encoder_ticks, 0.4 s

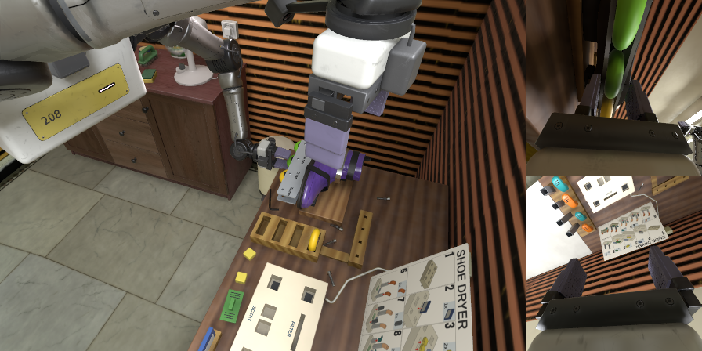R joints 117 -5 -108 42 -57 97 -135, 620 36 667, 0 0 -100, 0 100 0, 94. L joints -16 54 -53 81 -90 -73 64, 274 483 87, 97 24 -1, 1 0 100, 40. Torso joints 562. Base. Camera 713 -239 878, -42 55 -72, 82 58 -3
3381,1989,819,2522,1397,3157,509,94,1867,2662,1445,2967,1024,1212,2779,40,562,0,0,2048

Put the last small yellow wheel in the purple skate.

3381,1989,819,2523,1397,3157,509,94,1817,2720,1439,3216,1227,1273,2529,40,563,0,0,2048
